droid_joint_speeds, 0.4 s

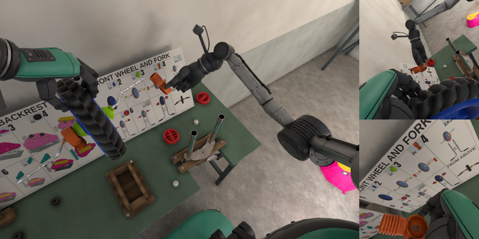R joints 33 20 -9 74 61 -79 74, 584 -145 288, 1 96 -28, 55 -23 -80, 22, tips 15 21 124, 14 71 125, 7 45 63, -10 43 56, -22 42 51. L joints 91 46 -78 85 112 -72 -45, 518 120 468, 7 0 -100, -13 99 -1, 44, tips 16 -17 125, 21 -76 126, 4 -76 125, -12 -75 122, -28 -71 109. Torso joints 396. Base. Camera 192 106 804, 42 -34 -84, -57 -82 5

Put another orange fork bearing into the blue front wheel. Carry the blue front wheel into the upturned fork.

[-0.02, -0.10, 0.23, 0.05, 0.26, -0.09, 0.31, 0.93, 0.000, 0.000, 0.000, 0.000, 0.000, 0.000, 0.000, 0.000, 0.000, 0.000, 0.000, 0.000, 0.000, 0.000, 0.000, 0.00, 0.00, 0.00, 0.00, 0.00, 0.00, 0.00, 0.70, 0.000, 0.000, 0.000, 0.000, 0.000, 0.000, 0.000, 0.000, 0.000, 0.000, 0.000, 0.000, 0.000, 0.000, 0.000, 0.000, 0.000, 0.000, 0.000]
